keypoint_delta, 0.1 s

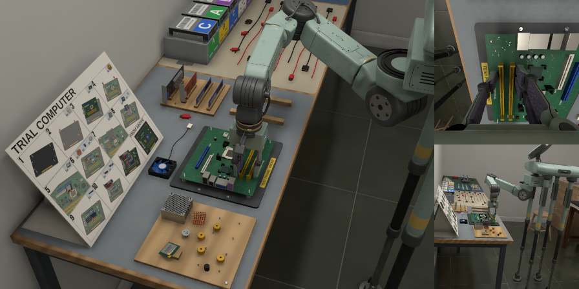R 72 903 944, 0 100 1, -94 0 34, 37. Base. Camera 936, 0 65 76, 100 1 0

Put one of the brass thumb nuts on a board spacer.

R500496500 B500500500
